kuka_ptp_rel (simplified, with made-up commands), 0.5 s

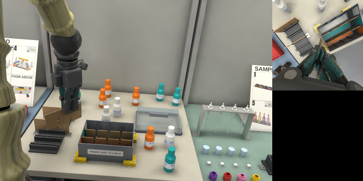R joints 158 1 -22 126 14 -34 35, 552 -392 175, 0 1 -100, -92 -38 0, 2. Torso joints 592. Camera -192 -316 639, 81 -34 -47, -35 -93 7

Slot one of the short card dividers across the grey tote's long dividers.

PTP_REL {A1 1.38, A2 5.90, A3 -0.46, A4 -1.28, A5 -10.00, A6 0.23, A7 -13.88}
GRIP(0.0)
